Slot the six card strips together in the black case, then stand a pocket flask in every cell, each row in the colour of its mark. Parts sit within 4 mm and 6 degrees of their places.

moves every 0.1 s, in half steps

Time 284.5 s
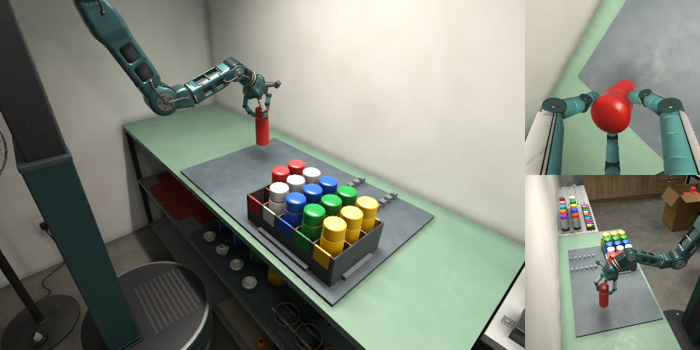C531 R500600539524594525435534433049t500469652i529517652m471517652e420568479

R501456369499528502500
R500458371499528502500
R501458369497528501500
R501458369497528501500
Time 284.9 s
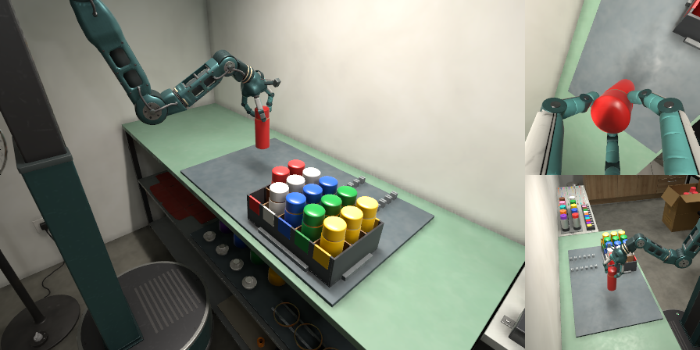C531 R500591513528594520423534447049t500469652i529517652m471517652e415571470

R501456369497526501500
R501456369499526502500
R502456370499528502500
R502458370497528501500
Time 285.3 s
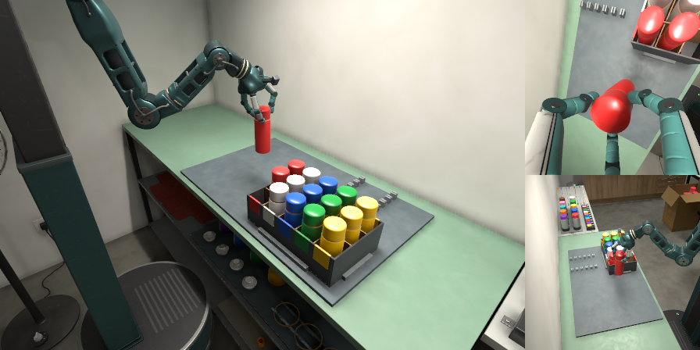C531 R500582486530594514414533462049t500469652i529517652m471517652e414572464

R501456369497528501500
R501456369497526501500
R502456370499526502500
R502458370499526502500
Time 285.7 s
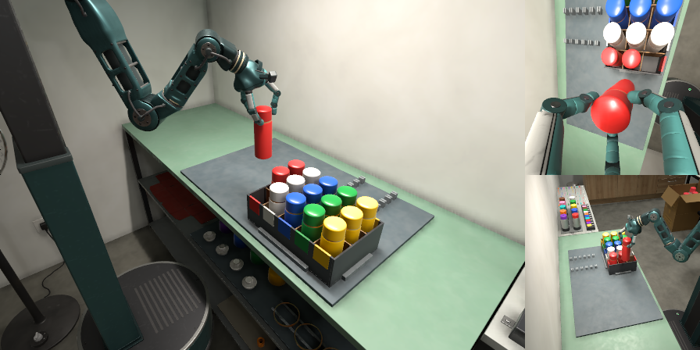C531 R500573460532595508408533479049t500469652i529517652m471517652e419570458

R502466377497526501500
R500496398497522501500
R499536428499516502500
R500578462
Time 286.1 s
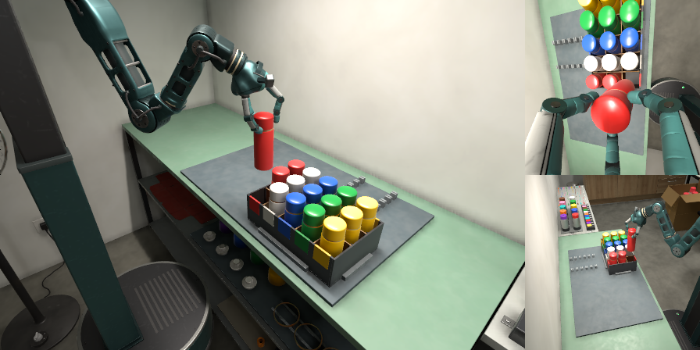C531 R500572438531595503405532493049t500469652i529517652m471517652e421569451

R500600487498504499500
R498590499
R499564502
R500532500
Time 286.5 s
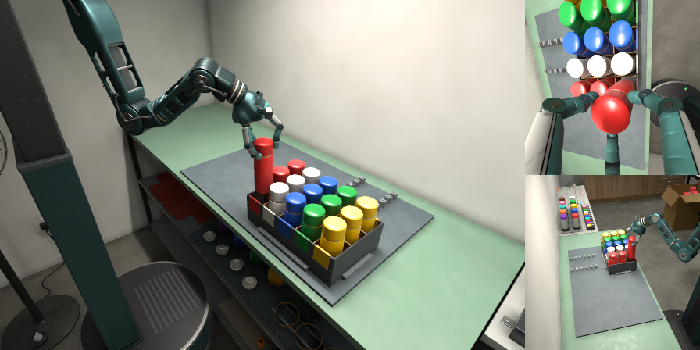C531 R500590436532595502405532495049t500469652i529517652m471517652e411572454

hold
hold
R499498502
hold
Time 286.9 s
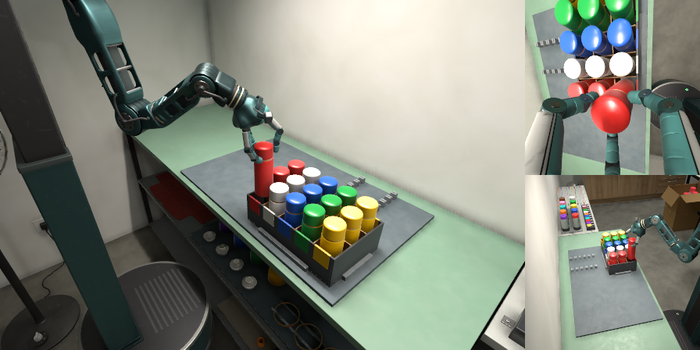C531 R500591436532595502405532495049t500469652i529517652m471517652e410572455

hold
hold
hold
R503520499
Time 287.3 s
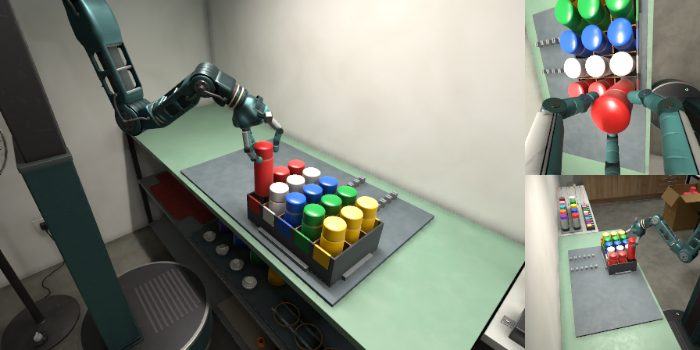C531 R501591436532595502405532495049t500469652i529517652m471517652e410572455

R503544499501500503500
R502574501
R502592501
R499592502
